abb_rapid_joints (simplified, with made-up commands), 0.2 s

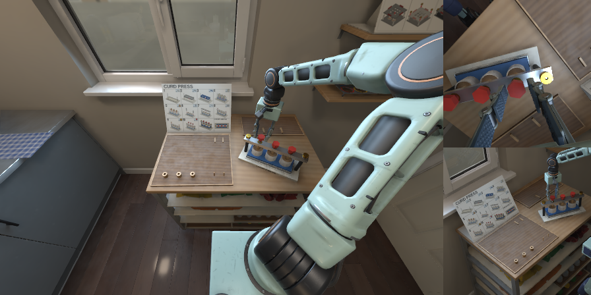R joints 50 40 61 101 -39 63 -130, 516 -56 1057, 1 0 -100, 44 90 0, 43. Torso joints 429. Base. Camera -2 136 1562, 65 0 -76, 1 -100 0
MoveAbsJ [50.3,39.6,61.1,101.1,-39.2,62.8,-129.7], v10, fine, tool0;
g_MoveTo 43.3;
Set_torso [429.4];
Set_base [0.0,0.0,0.0];

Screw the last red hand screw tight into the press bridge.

g_MoveTo 21.1;
Set_base [-0.1,0.0,0.0];
